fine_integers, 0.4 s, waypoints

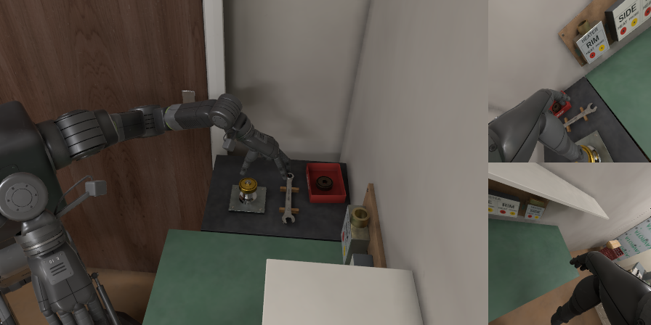R 427 82 378, 0 0 -100, 100 0 0, 96, tips 15 -12 123, 21 106 124, 4 106 125, -13 107 122, -28 104 102. L 165 647 177, 1 0 -100, -64 -77 -1, 96, tips 15 12 123, 24 -106 124, 6 -106 125, -10 -40 66, -21 -39 60. Base. Camera 884 71 1059, -60 42 -68, 57 82 0
42729,8212,37766,22205,22210,-73,9600,1493,-1202,12307,2112,10563,12425,394,10632,12533,-1255,10667,12163,-2816,10435,10223,16543,64660,17676,-29480,10712,-84,9600,1484,1179,12297,2396,-10607,12408,643,-10581,12523,-968,-3989,6599,-2106,-3877,5973,0,0,0

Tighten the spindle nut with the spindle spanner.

42746,8222,37774,22208,22212,-76,9600,1492,-1201,12307,2112,10562,12425,393,10631,12533,-1256,10666,12164,-2816,10434,10224,16270,59836,22745,-29537,10766,-85,9600,1492,1155,12282,2381,-10536,12380,637,-10613,12518,-972,-3989,6574,-2164,-3945,5905,6,-2,-1
